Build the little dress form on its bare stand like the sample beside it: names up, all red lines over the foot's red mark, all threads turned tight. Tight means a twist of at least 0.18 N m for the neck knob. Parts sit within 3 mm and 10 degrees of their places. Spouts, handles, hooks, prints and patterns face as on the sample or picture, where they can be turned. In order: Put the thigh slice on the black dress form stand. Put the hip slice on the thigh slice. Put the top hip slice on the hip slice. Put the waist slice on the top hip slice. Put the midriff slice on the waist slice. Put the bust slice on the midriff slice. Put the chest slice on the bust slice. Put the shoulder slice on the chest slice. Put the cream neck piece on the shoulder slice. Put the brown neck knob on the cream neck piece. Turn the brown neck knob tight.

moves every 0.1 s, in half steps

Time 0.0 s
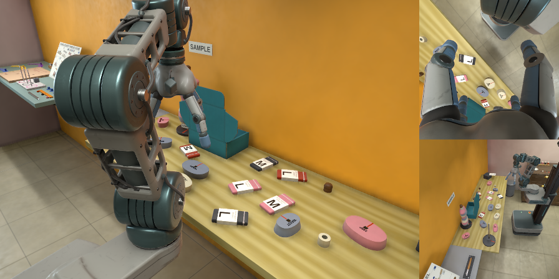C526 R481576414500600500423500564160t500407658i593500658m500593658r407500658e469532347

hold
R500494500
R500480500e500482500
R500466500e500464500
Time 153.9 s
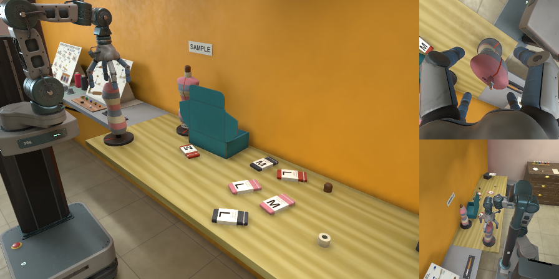C526 R393589574500600500450500587135t500423657i577500657m500577657r424500657e342518523

R543462477500508500500t500512500i488500500m500488500r513500500
R568468461500510500500t500512500i488500500m500488500r513500500
R588488447500512500500t500512500i488500500m500488500r513500500
R596510438500512500500t500512500i488500500m500488500r513500500
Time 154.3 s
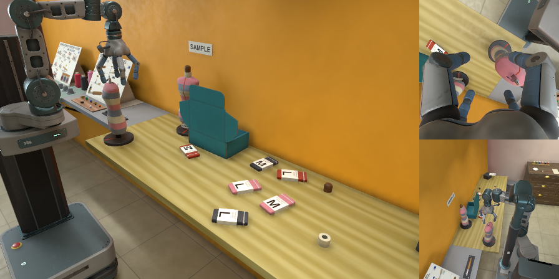C526 R406584567500600501456499590111t500436657i565500657m500565657r436500657e347518526

R594536432499508498500t500512500i488500500m500488500r512500500
R585560429499504498500t500512500i488500500m500488500r512500500
R575578429t500512500i488500500m500488500r512500500
R567588432t500512500i488500500m500488500r512500500
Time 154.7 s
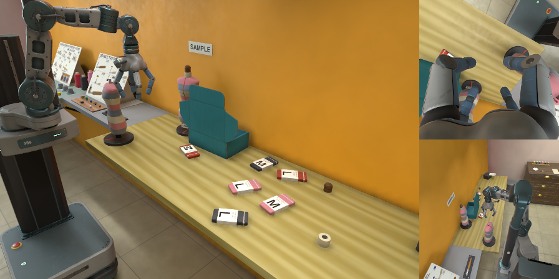C526 R427598550499600500459499591079t500452657i550500658m500550657r452500657e359520527

R561594434500498497500t500512500i488500500m500488500r512500500
R557596435500496497500t500510500i488500500m500488500r511500500
R554598434499494498500t500505500i495500500m500495500r505500500
R552600436498494497500t500503500i495500500m500495500r504500500
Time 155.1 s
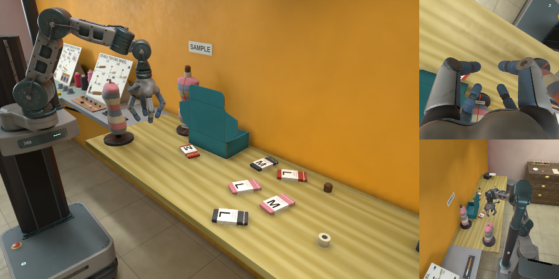C526 R439618536499600500456499590057t500463657i539500658m500539657r463500657e372525524

R552600436t500503499i495500499m500496499r504500499
R549598435500496497500t500509497i486500496m500487496r513500496
R545590443500494497500t500503499i495500499m500496499r504500499
R539580452t500498501i501500501m500501501r498500501
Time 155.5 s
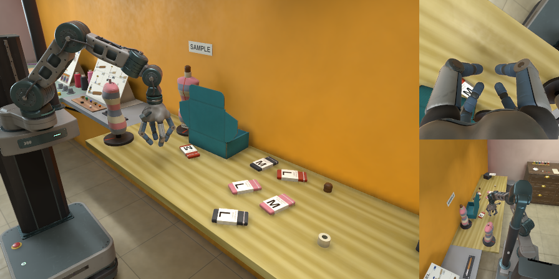C526 R450638523499600501453499588043t500469656i530500656m500531655r470500655e386536520

R529558465499496498500
R520538476
R509520489
hold
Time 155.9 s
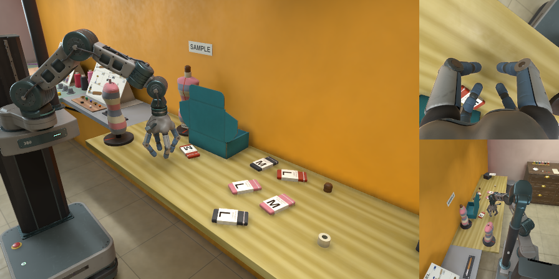C526 R453646519499600500452499588052t500465657i535500658m500535657r465500657e392542518

Ri501500500
hold
hold
B503500500
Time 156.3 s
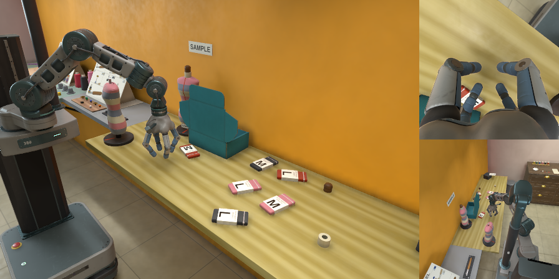C526 R453646519500600500452500588052t500465657i536500658m500535657r465500657e392542518

B509500500
B516500501
B522500501
B527500502
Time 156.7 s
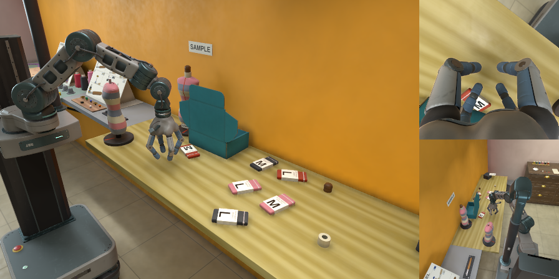C526 R459646513500600500452500588052t500465657i536500658m500535657r465500657e397542513

B533500503
B539500503
B544500503
B549500504
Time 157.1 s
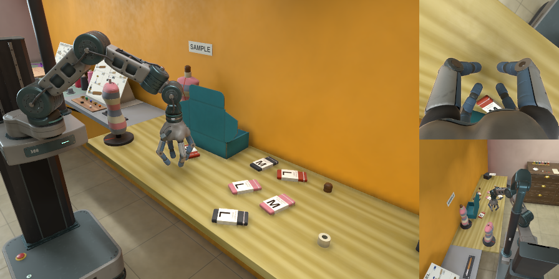C526 R471646501500600500451500587052t500465657i536500658m500535657r465500657e408542501

B553500505
B557500505
B561500504
B564500505
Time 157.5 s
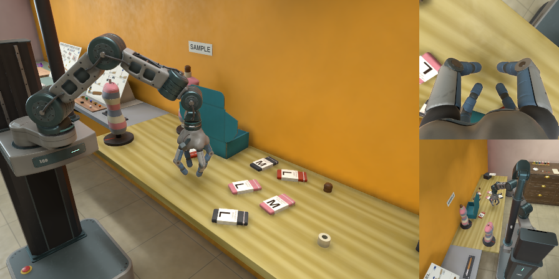C526 R487646486500600500450500587052t500465657i536500658m500535657r465500657e426542483

B566501505
B568501505
B569500503
B570500503
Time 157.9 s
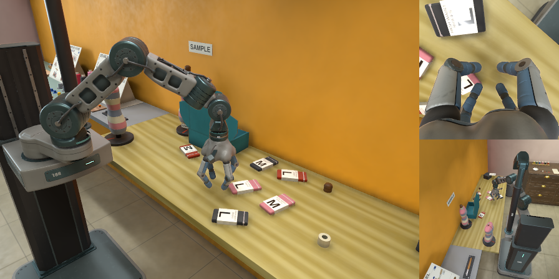C526 R511646463500600500449500586052t500465657i536500658m500535657r465500657e447542462

B571500505
B570501506
B569501505
B568500504
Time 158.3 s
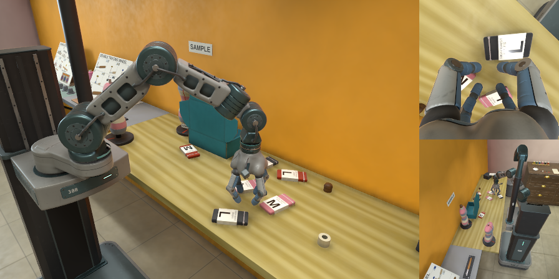C526 R533646443500600500447500585052t500465657i536500658m500535657r465500657e470542441

B566500503
B563500504
B560500505
B557500504
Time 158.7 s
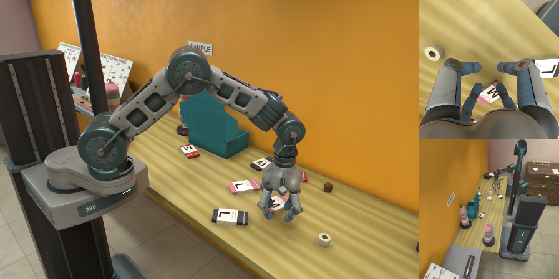C526 R553646425500600500446500584052t500465657i536500658m500535657r465500657e490542422

B553500504
B548500504
B543500504
B539500503
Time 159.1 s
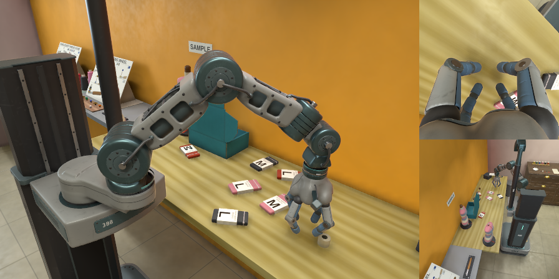C526 R568646412500600500446500584052t500465657i536500658m500535657r465500657e506542407

B533500502
B527500502
B521500502
B515500501
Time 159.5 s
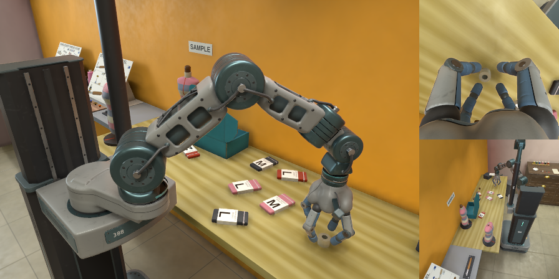C526 R577646405500600500445500584052t500465657i536500658m500535657r465500657e515542399

B508500500
hold
hold
hold
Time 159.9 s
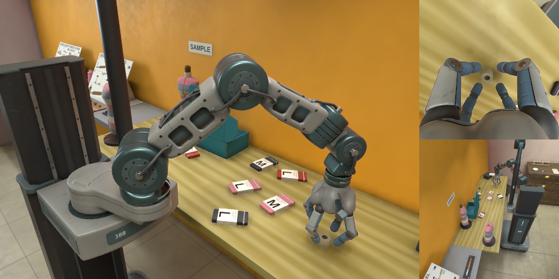C526 R578646404500600500445500583052t500465657i536500658m500535657r465500657e517542398

hold
hold
hold
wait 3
R505502511
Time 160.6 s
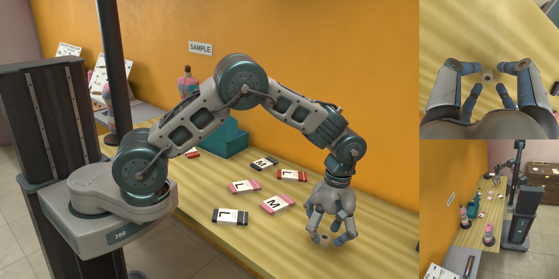C526 R578646404500600500445500584052t500465657i536500658m500535657r465500657e517542398

R510504525
R510508527
R507514520
R505522511
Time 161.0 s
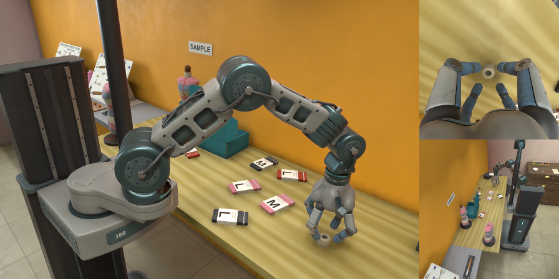C526 R579647409500600500445500584052t500465657i536500658m500535657r465500657e519544401

R502532503
R500534500
R499528498t500506500i494500500m500494500r506500500
R500518500t500512500i488500500m500488500r512500500
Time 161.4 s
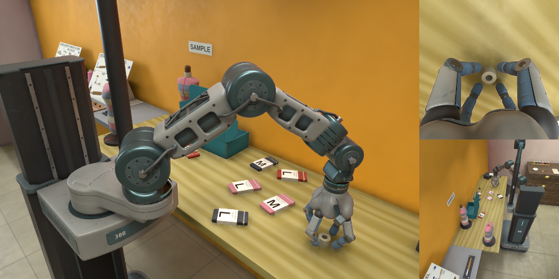C526 R580654409500600500445500584050t500466657i535500658m500535658r466500657e521548401

R500510500t500512500i488500500m500488500r512500500
R500504500t500503500i497500500m500497500r503500500
Rt500508497i487500495m500488495r512500495
Rt500504500i495500500m500495500r504500500
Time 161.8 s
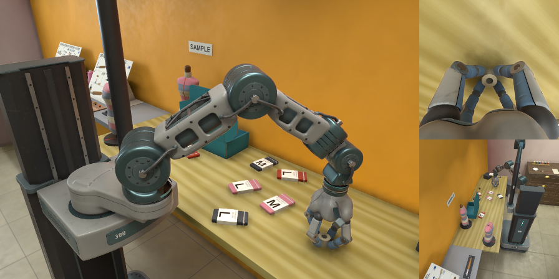C526 R580656409500600500445500584030t500476657i525500657m500525657r476500657e522548402

Rt500509496i485500494m500486494r514500494
R500498500t500517491i473500485m500473485r527500485
R499488498t500524485i463500475m500463475r537500475
R500472500t500522487i466500477m500466477r534500477
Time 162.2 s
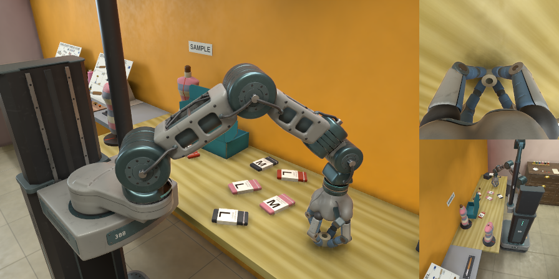C526 R580654409500600500445500584023t500479656i521500657m500521656r479500656e521548401

R498456501t500523487i464500476m500464476r535500476
R495446503i464500475m500464475
R482446513500506500500r536500476
R468446528500516500500
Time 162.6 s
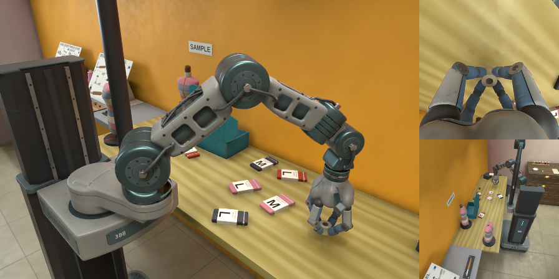C526 R579645410500600500446500584023t500479656i521500657m500521656r479500656e517542401

R447444546500524500500
R430444560498530501500
R420444567500534503500
R418444571501536502500
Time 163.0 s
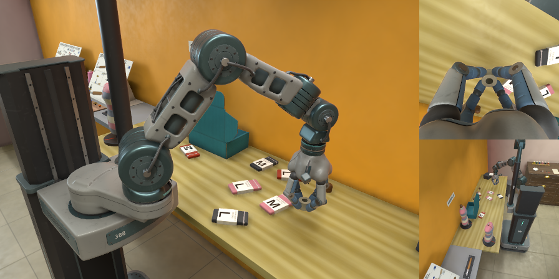C526 R564632422501600500466500594023t500479656i521500657m500521656r479500656e504530405

R418446571501536502500
R418446571500536503500
R416448572500536503500
R416448572501536502500
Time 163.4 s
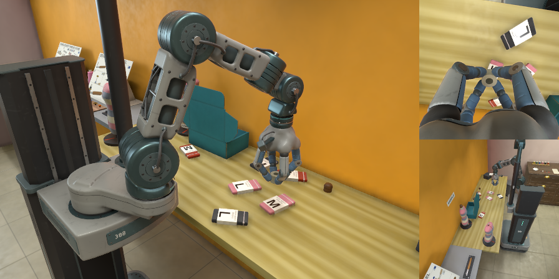C526 R546620437501600500492500600023t500479656i521500657m500521656r479500656e489522409

R416446572501536502500
R416446572501536502500
R418448574500536503500
R418448574500536503500
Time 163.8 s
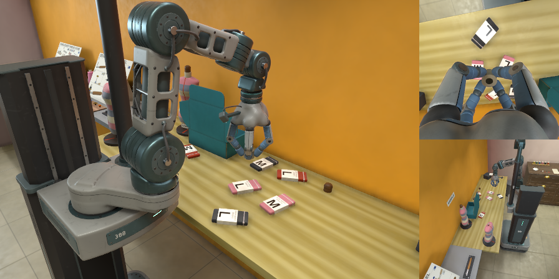C526 R528609453501600500520500598023t500479656i521500657m500521656r479500656e476518409

R418448574501536502500
R416448572501536502500
R416448572500536503500
R418446574500536503500
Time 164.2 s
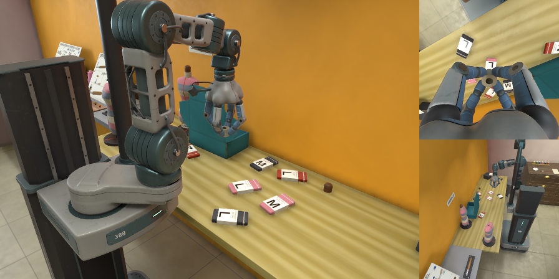C526 R510597468501600500545500589023t500479656i521500657m500521656r479500656e470518410

R416446575501536502500
R415446573501536502500
R416448572501536502500
R419448573501534502500
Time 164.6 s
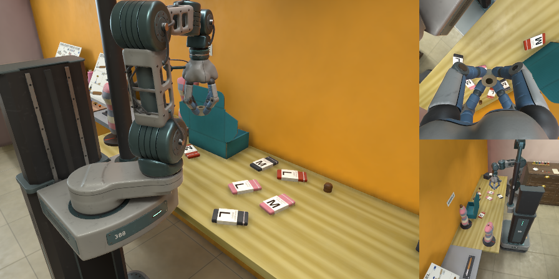C526 R492586483501600500568499573023t500479656i521500657m500521656r479500656e468518415

R426454565501532502500
R438460554498528501500
R455470540498520501500
R470482527501512502500
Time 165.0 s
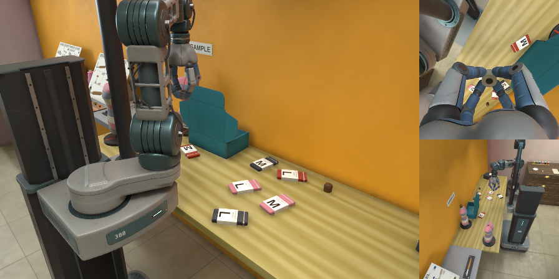C526 R478577495500600499581500558023t500479656i521500657m500521656r479500656e467518424

R487492512501506502500
R497496502
R500500500500500500500
hold
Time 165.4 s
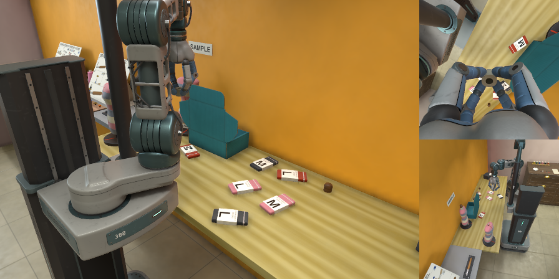C526 R476576497500600500583500556023t500479656i521500657m500521656r479500656e467518425

hold
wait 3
R501500502
hold
R500500500t500522488i464501474m500464474r536501475
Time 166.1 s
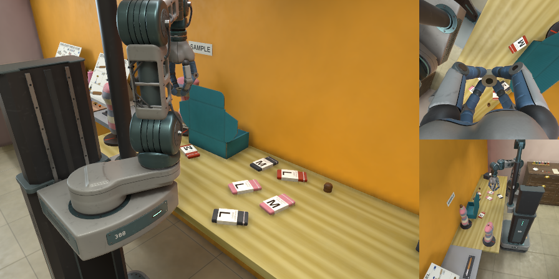C526 R477576497500600500583500556023t500479656i521500657m500521656r479500656e467518426

hold
hold
B498500501
R502500499 B492500500
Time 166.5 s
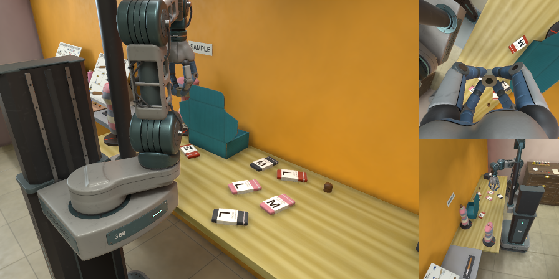C526 R476576497500600500583500556023t500479656i521500656m500521656r479500656e467518426

B483500499
B474500497
B465500496
B457500495
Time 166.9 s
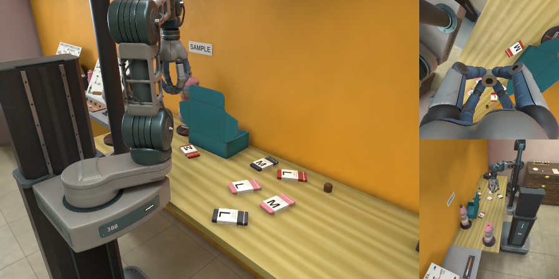C526 R469576504500600500583500555023t500479656i521500656m500521656r479500656e459518433

B451500494
B446500494
B441501493
B437501493
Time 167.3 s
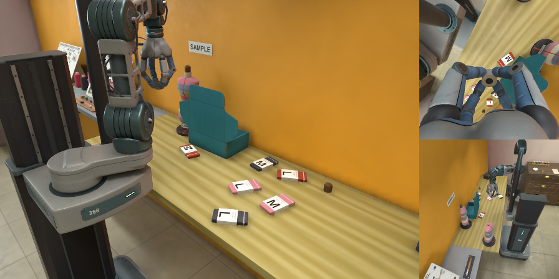C526 R455576518500600500584500554023t500479656i521500656m500521656r479500656e442518449

B434500495
B433500496
B433501493
R499500498 B434501492
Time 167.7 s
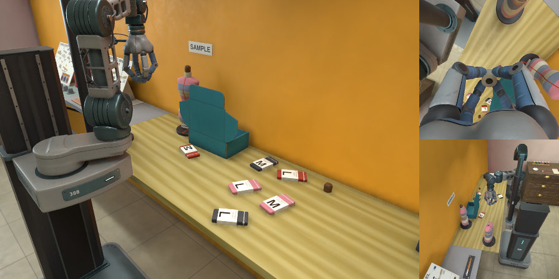C526 R434576540500600500585500552023t500479656i521500656m500521656r479500656e421518470

B437500495
B441500496
B445500494
B451500494
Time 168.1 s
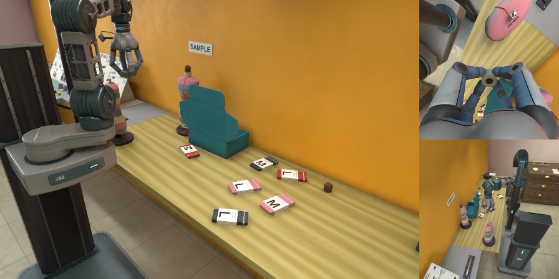C526 R418576557500600500586500551023t500479656i521500656m500521656r479500656e402518489

B458500496
B465500496
B474500497
B483500498
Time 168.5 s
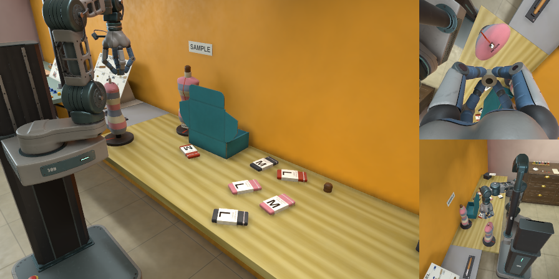C526 R406576571500600500587500550023t500479656i521500656m500521656r479500656e392518500

B491500499
hold
hold
hold
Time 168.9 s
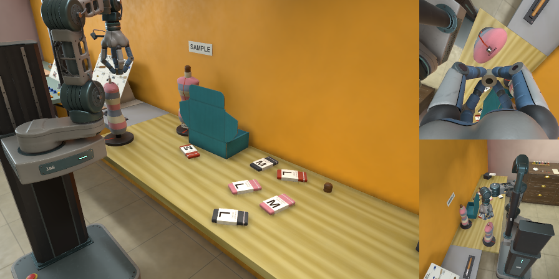C526 R405576572500600500587500549023t500479656i521500656m500521656r479500656e390518501

hold
hold
hold
hold
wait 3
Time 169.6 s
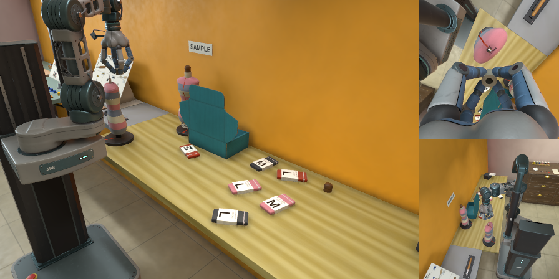C526 R405576572500600500587500550023t500479656i521500656m500521656r479500656e390518501

R479500505
R461500511
R452500515
R453502514
